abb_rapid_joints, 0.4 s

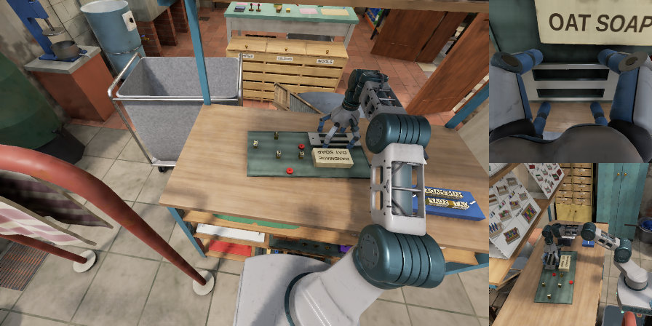R joints 50 -51 54 49 1 77 -52, 688 -120 37, 0 0 -100, 61 79 0, 122, tips 0 -71 157, 70 0 157, 0 71 158, -70 0 157. Torso joints 552. Base. Camera 14 174 657, 60 9 -79, 15 -99 0
MoveAbsJ [50.0,-51.0,54.3,48.5,1.0,77.2,-52.4], vmax, fine, tool0;
g_MoveTo 122.3;
Set_thumb [0.0,-70.7,157.5];
Set_index [70.5,0.0,157.2];
Set_middle [0.0,70.6,157.7];
Set_ring [-70.3,0.0,157.4];
Set_torso [552.4];
Set_base [0.0,0.0,0.0];

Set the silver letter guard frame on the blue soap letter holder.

MoveAbsJ [50.2,-51.3,54.6,48.8,0.9,76.6,-52.3], vmax, fine, tool0;
g_MoveTo 112.9;
Set_thumb [0.0,-65.6,157.4];
Set_index [66.0,0.0,157.5];
Set_middle [0.0,65.7,157.6];
Set_ring [-65.3,0.0,157.4];
